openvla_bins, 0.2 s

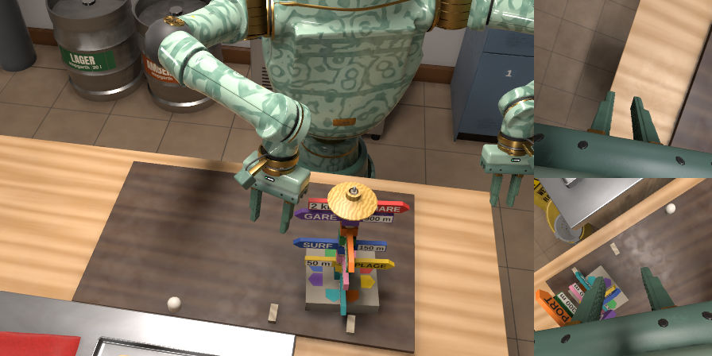R 5 76 1080, -10 81 58, -88 -34 32, 50. L 508 47 1274, -1 89 46, -100 -3 4, 24. Base. Camera 1890, -1 -68 -74

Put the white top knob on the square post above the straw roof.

99 151 146 136 140 135 115 128 128 128 128 128 128 55 128 128 128
